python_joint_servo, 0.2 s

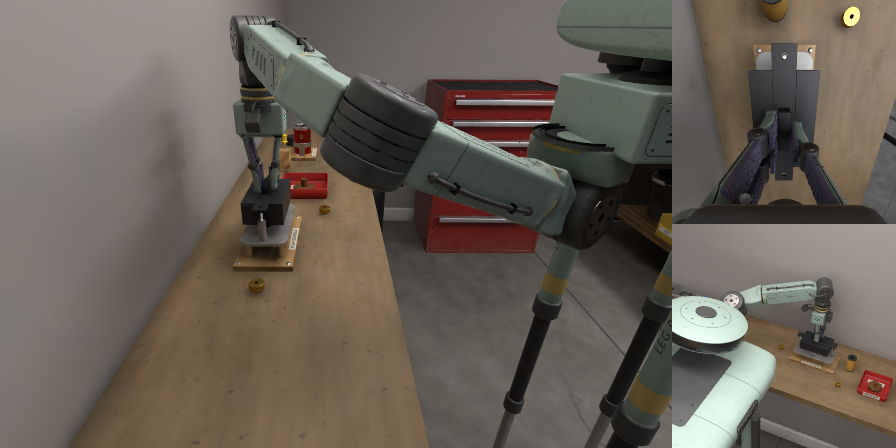R joints -31 112 78 92 -112 -100 25, 704 -165 139, 0 0 -100, -100 0 0, 13. Torso joints 610. Base. Camera 570 534 406, 0 -89 -46, -100 0 1
arm.servo_j([-0.541, 1.950, 1.363, 1.609, -1.963, -1.750, 0.428])
arm.gripper.move(0.013)
torso.move(0.610)
base.move(0.000, 0.000, 0.000)

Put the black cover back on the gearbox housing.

arm.servo_j([-0.544, 1.940, 1.368, 1.623, -1.955, -1.742, 0.422])
arm.gripper.move(0.007)
